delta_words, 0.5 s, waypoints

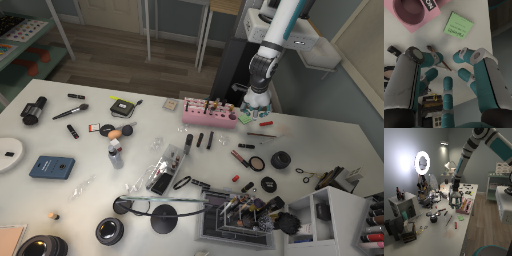R 361 544 519, 33 94 5, 94 -33 5, 37, tips 0 -27 146, 26 -8 147, 16 21 147, -16 22 147, -25 -8 147. Base. Camera 661, 12 80 59, 99 -14 0

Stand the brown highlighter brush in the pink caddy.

R right 39 down 56 near 29 tipnear 9 ccw 42 tipleft 15 close 1i500500500m499499500r500500500l501500500
